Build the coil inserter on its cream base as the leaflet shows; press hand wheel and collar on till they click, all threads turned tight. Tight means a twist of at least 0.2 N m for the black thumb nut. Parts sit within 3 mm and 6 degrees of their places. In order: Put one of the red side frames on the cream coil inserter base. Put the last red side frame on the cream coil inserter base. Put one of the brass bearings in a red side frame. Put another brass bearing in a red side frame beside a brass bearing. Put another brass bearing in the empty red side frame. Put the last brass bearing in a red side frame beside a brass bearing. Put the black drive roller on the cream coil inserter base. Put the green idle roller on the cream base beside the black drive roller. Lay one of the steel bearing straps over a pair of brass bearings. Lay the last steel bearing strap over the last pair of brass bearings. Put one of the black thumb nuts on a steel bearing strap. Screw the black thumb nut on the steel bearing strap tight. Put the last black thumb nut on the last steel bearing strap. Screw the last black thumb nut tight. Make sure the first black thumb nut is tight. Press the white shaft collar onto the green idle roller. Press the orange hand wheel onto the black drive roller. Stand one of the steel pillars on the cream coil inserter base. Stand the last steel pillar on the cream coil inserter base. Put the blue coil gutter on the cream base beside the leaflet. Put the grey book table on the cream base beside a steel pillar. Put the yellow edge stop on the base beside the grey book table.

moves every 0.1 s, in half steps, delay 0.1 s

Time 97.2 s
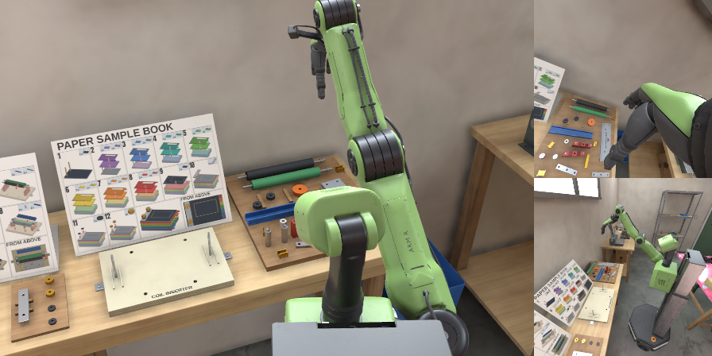C535 R527649550500600500499500600096t515488623i521606624m504606625r487607622e549653479

hold
B505500500
B518500500
B534500500
B544500500
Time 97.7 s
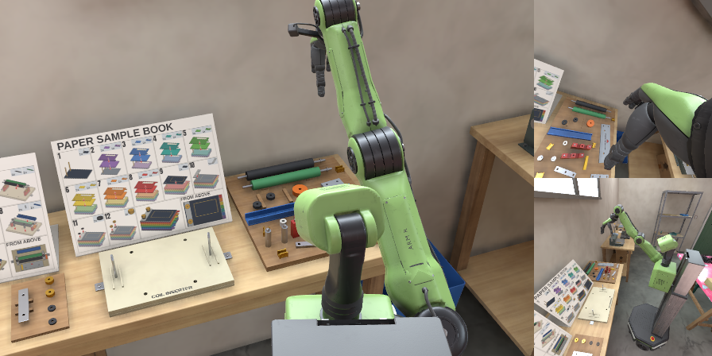C535 R527648553500600501499499600096t515488623i521606624m504606625r487607622e549653482

B544500500
B533500500
B515500500
B502500503
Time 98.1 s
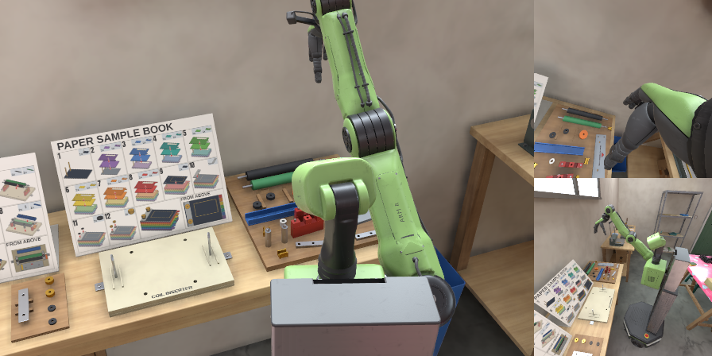C535 R527650571500600499499501600096t515488623i521606624m504606625r487607622e549653498

B498500508
B499500515
B500500521
B500500527
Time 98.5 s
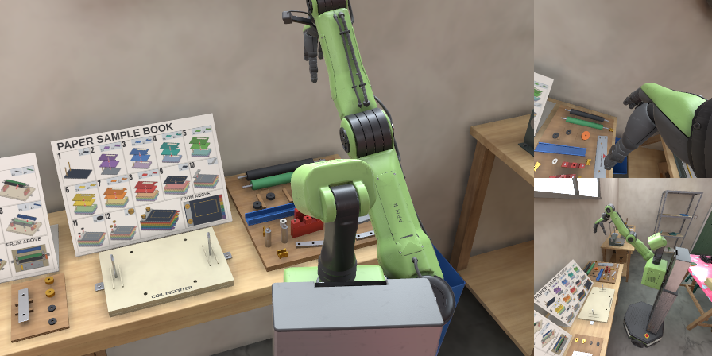C535 R523649569500600500496500600096t515488623i521606624m504606625r487607622e547653499

B500500533
R498498496 B500500539
R497500499 B500500544
B500500549
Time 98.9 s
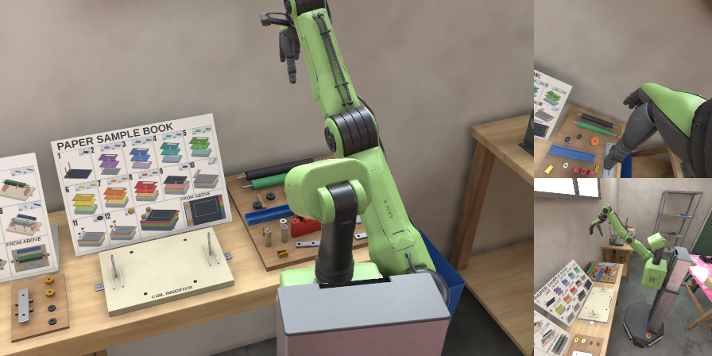C535 R508649568500600500486500599096t515488623i521606624m504606625r487607622e540653501

B500500554
B500500559
R497500499 B500500563
B500500567
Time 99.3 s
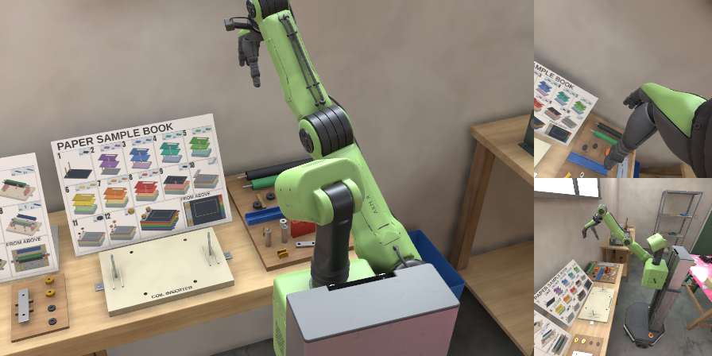C535 R485649563500600500471500596096t515488623i521606624m504606625r487607622e528653502

B500500572
B500500575
B500500579
B500500581
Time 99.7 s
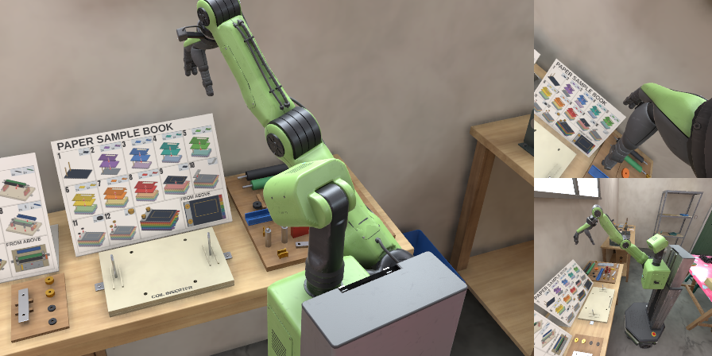C535 R456649551500600500451500587096t515488623i521606624m504606625r487607622e511653500

B500500584
R499500498 B500500586
B500500588
B500500589
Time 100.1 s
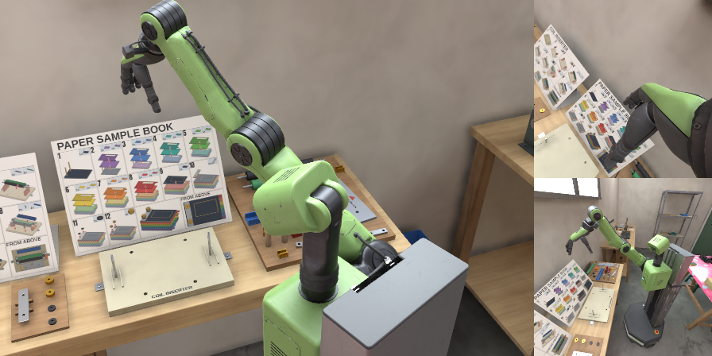C535 R426649529500600500432500573096t515488623i521606624m504606625r487607622e493653493

B500500590
B500500591
B500500591
B500500590
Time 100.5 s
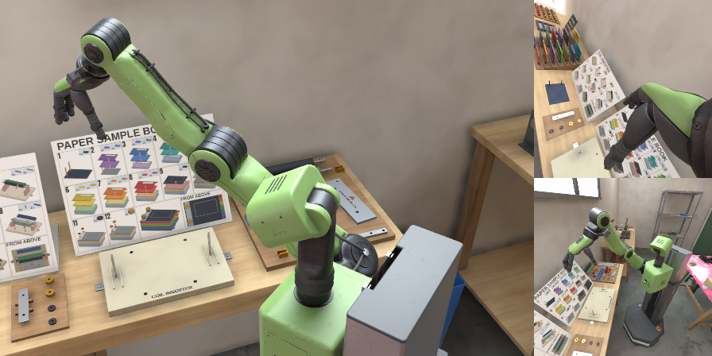C535 R402649499500600500415500553096t515488623i521606624m504606625r487607622e475653482

B500500589
B500500588
B500500587
B500500585
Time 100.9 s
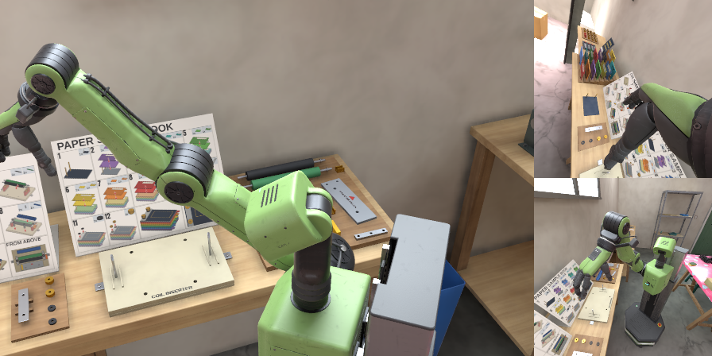C535 R386649465500600500405500530096t515488623i521606624m504606625r487607622e461653466

B500500582
B500500579
B500500575
B500500572
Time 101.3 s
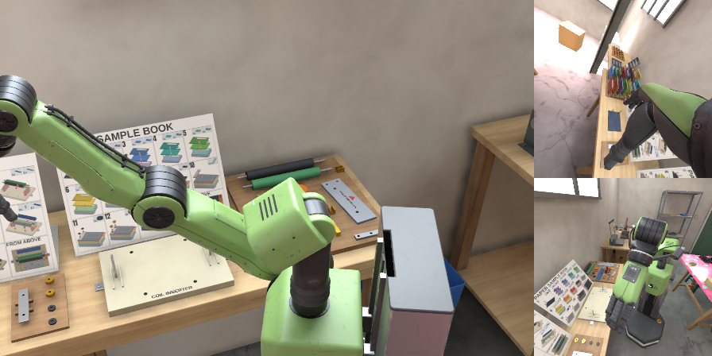C535 R379649430500600500400500507096t515488623i521606624m504606625r487607622e452653449

B500500568
B500500564
B500500559
R499498503 B500500555
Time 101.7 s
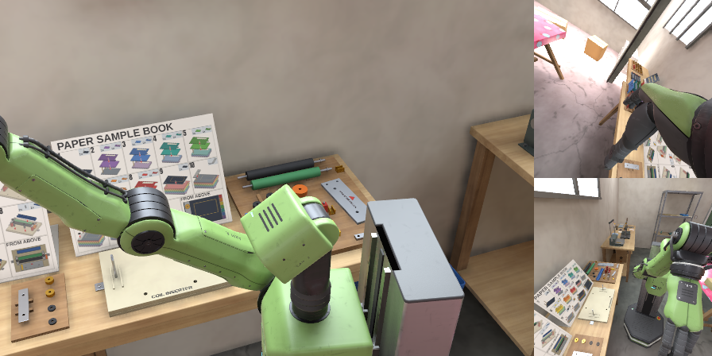C535 R380649401500600500401500488096t515488623i521606624m504606625r487607622e448653433

B500500550
B500500544
B500500538
B500500533
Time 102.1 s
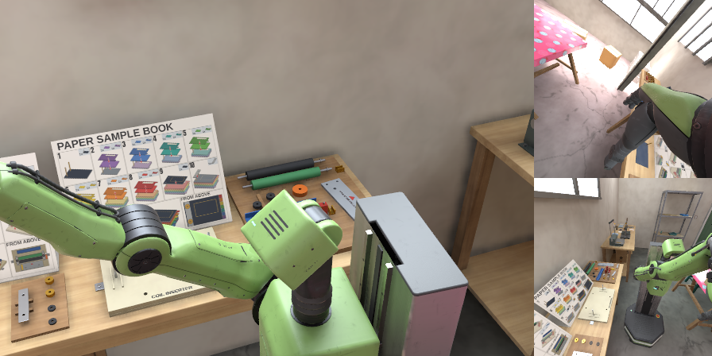C535 R384649381500600500403500474096t515488623i521606624m504606625r487607622e447653421

R501500502 B500500527
B500500521
B500500515
R499500503 B500500509
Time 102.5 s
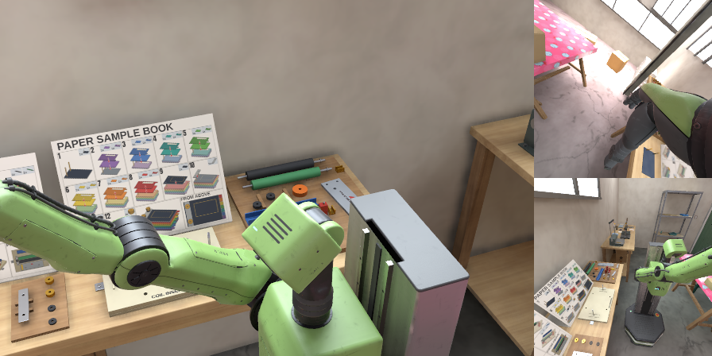C535 R387649371500600500406500467096t515488623i521606624m504606625r487607622e447653415

B499500504
B492500500
B481500500
B467500499
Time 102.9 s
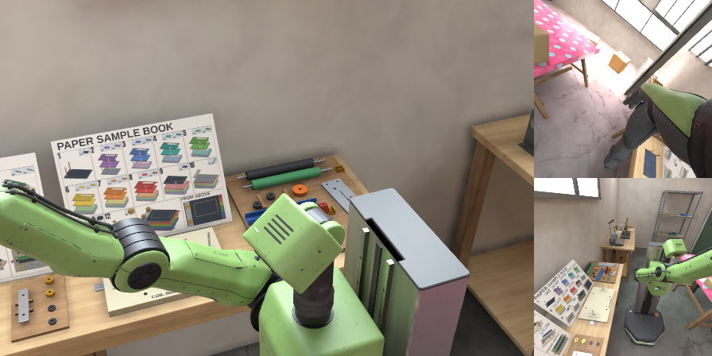C535 R388650370501600500406501466096t515488623i521606624m504606625r487607622e448653414

B456500500
B446500499
B439500500
B434500499
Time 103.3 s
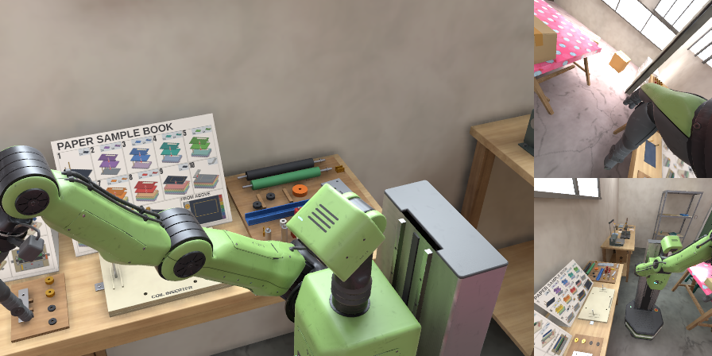C535 R407649377500600500406500466096t515488623i521606624m504606625r487607622e463653419

B432500500
B432500500
B434500500
B439500499
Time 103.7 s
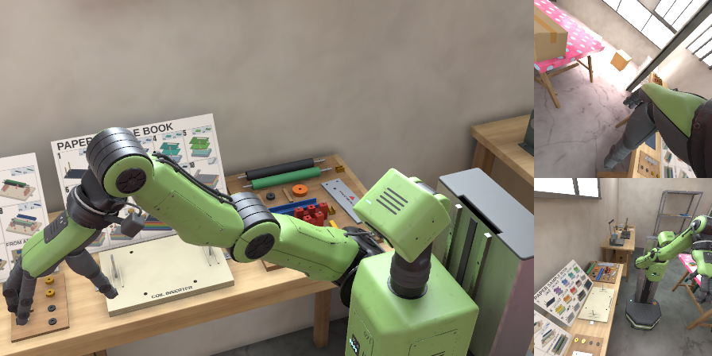C535 R434649386500600500406500466096t515488623i521606624m504606625r487607622e489653429

B446500499
B455500500
B466500500
B479500500
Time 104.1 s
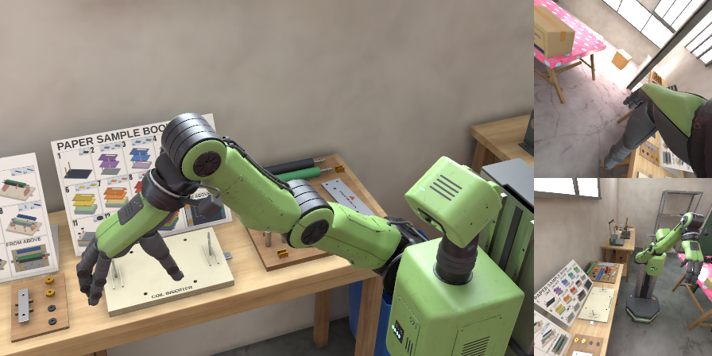C535 R454649394500600500406500466096t515488623i521606624m504606625r487607622e511653437

B491500500
hold
hold
hold
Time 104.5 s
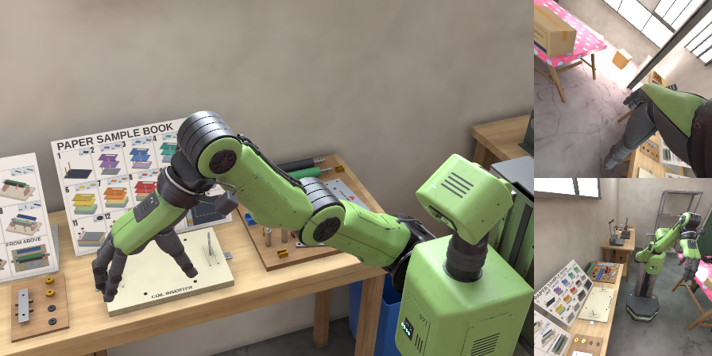C535 R457649395500600500406500466096t515488623i521606624m504606625r487607622e516653439

R503498501
hold
hold
hold
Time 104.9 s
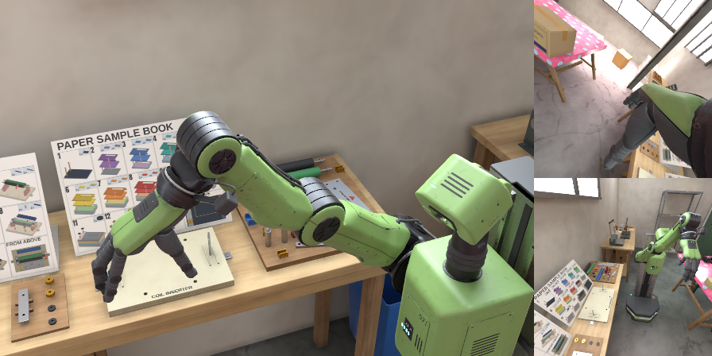C535 R457649395500600500406500466096t515488623i521606624m504606625r487607622e516653439

Ri499500500m500493500r500499500
Ri497500500m500467494r500480501
Ri495500500m501445473r501448487
Ri495500500m502450457r502438457
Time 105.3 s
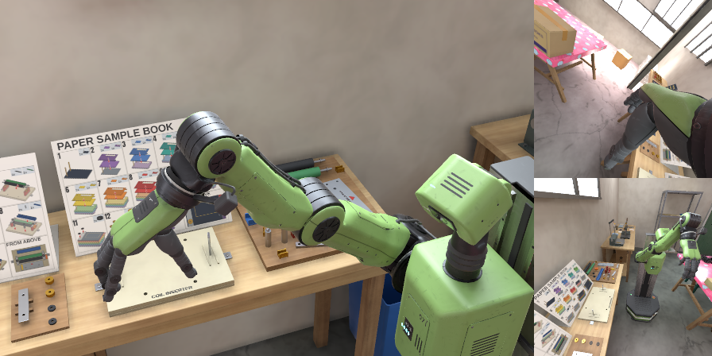C535 R457649395500600500406500466091t515488623i519606624m504582622r487593623e516653439

Rm502474462r502460448
Rr502488462
Rm500498493r501499487
Rm500499494r500500495
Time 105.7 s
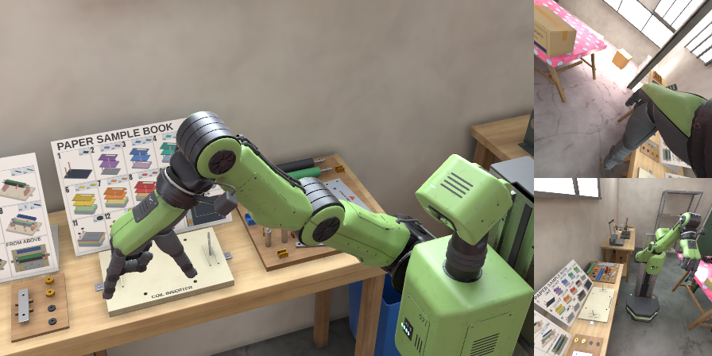C535 R457649395500600500406500466072t515488623i515605624m506544579r490540569e516653439

hold
hold
hold
R500498500
R500492500e500492500
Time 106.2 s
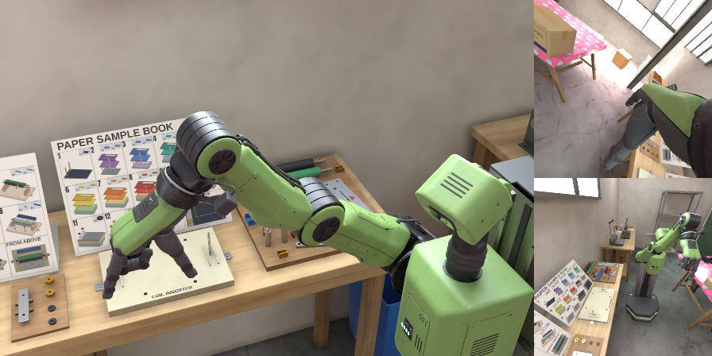C535 R457649395500600500406500466071t515488623i515605624m506543574r490540566e516653439

R500484500e500484500
R500476500e499478498
R500470500e500470500
R500464500e500464500
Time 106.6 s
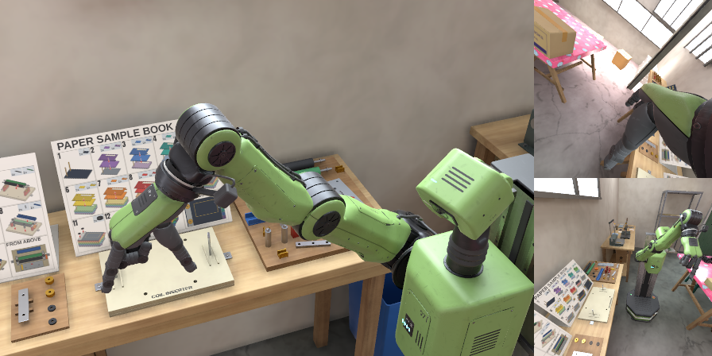C535 R457646395500600500406500466071t515488623i515605624m506543574r490540566e516650439

R500458500e503456501
R499452498e505450502
R499446498e508444503
R499442498e508444503
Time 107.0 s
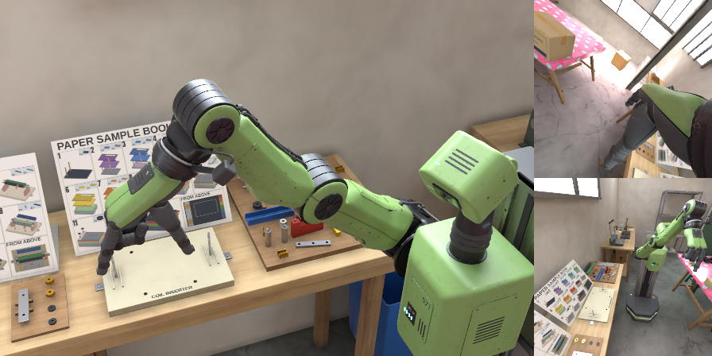C535 R457636395500600500406500466071t515488623i515605624m506543574r490540566e517642439

R500446500e505448502
R499450498e503452501
R499450498e503452501
R499450498e500454500
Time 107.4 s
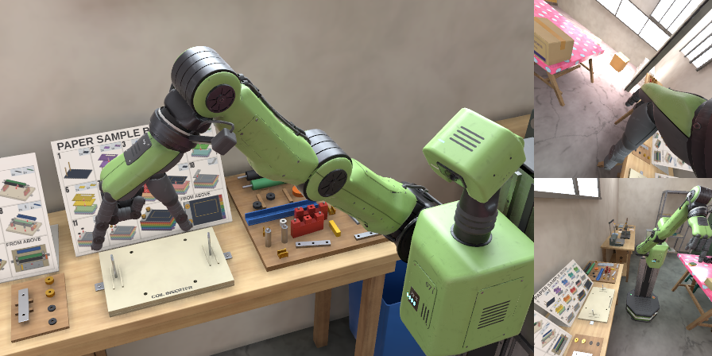C535 R457626395499600500406499466071t515488623i515605624m506543574r490540566e518631439

R499448498e503452501
R499450498e503452501
R499450498e503452501
R499450498e500454500
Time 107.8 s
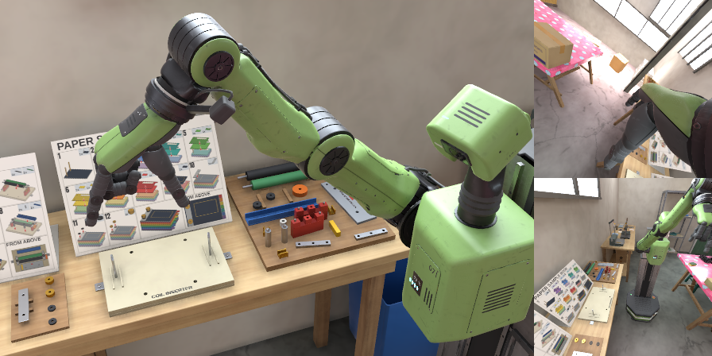C535 R457616395499600500406499466071t515488623i515605624m506543574r490540566e518620439

R497450499e500452500
R497452499e500454500
R497452499e500454500
R499450498e500454500
